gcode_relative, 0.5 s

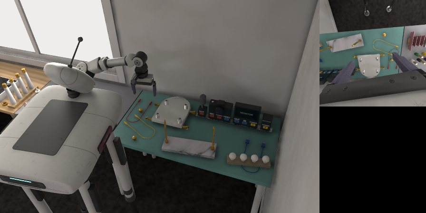R 519 -198 394, 0 0 -100, 0 100 0, 110. Base. Camera -702 -676 1415, 72 23 -66, 24 -97 -8

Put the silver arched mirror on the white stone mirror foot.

M100 (base) 21.7 87.5 3.4
